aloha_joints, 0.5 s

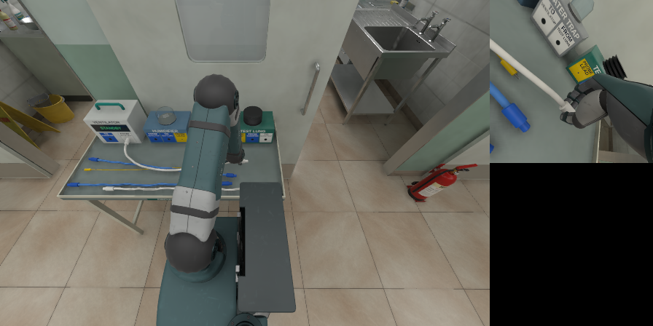R joints 101 49 120 -28 -18, -35 -494 74, -19 -2 -98, 5 -100 1, 16, tips 15 32 124, 24 62 125, 6 63 125. Torso joints 763. Base. Head -90 54. Camera -60 100 885, 0 -58 -81, -100 0 0
[1.768, 0.853, 2.097, -0.493, -0.315, 0.16, 0.015, 0.032, 0.124, 0.024, 0.062, 0.125, 0.006, 0.063, 0.125, 0.763, 0.000, 0.000, 0.000, -1.570, 0.949]

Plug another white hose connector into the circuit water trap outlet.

[1.759, 0.683, 2.090, -0.312, -0.307, 0.00, 0.018, 0.062, 0.112, 0.021, 0.047, 0.121, 0.005, 0.049, 0.119, 0.763, 0.000, 0.000, 0.000, -1.567, 0.949]
